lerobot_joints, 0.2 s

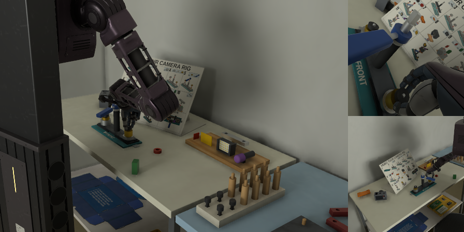R joints 17 31 -73 116 -6 -71 62, 332 -9 69, 0 0 -100, 95 31 0, 25, tips 13 20 104, 20 58 106, 4 58 106, -8 35 47, -18 35 43. Torso joints 764. Base. Camera -731 -972 636, 77 54 -34, 58 -81 3
{"j1.pos": 17.1, "j2.pos": 31.1, "j3.pos": -72.7, "j4.pos": 115.6, "j5.pos": -6.3, "j6.pos": -70.6, "j7.pos": 61.6, "grip.pos": 31, "thumb_x.pos": 13.2, "thumb_y.pos": 20.4, "thumb_z.pos": 104.2, "index_x.pos": 20.1, "index_y.pos": 58.1, "index_z.pos": 105.7, "middle_x.pos": 4.4, "middle_y.pos": 57.8, "middle_z.pos": 105.9, "ring_x.pos": -7.7, "ring_y.pos": 35.2, "ring_z.pos": 47.2, "little_x.pos": -18.2, "little_y.pos": 34.8, "little_z.pos": 43.2, "t1.pos": 764.2, "forward.pos": 0.0, "left.pos": 0.0, "turn_left.pos": 0.0}

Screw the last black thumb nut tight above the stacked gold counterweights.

{"j1.pos": 21.6, "j2.pos": 34.7, "j3.pos": -76.0, "j4.pos": 115.4, "j5.pos": 0.6, "j6.pos": -62.2, "j7.pos": 52.7, "grip.pos": 39, "thumb_x.pos": 13.2, "thumb_y.pos": 17.4, "thumb_z.pos": 104.2, "index_x.pos": 20.1, "index_y.pos": 61.1, "index_z.pos": 105.8, "middle_x.pos": 4.4, "middle_y.pos": 60.8, "middle_z.pos": 105.9, "ring_x.pos": -7.6, "ring_y.pos": 35.8, "ring_z.pos": 47.0, "little_x.pos": -17.9, "little_y.pos": 34.8, "little_z.pos": 43.2, "t1.pos": 764.3, "forward.pos": 0.1, "left.pos": 0.0, "turn_left.pos": 0.0}
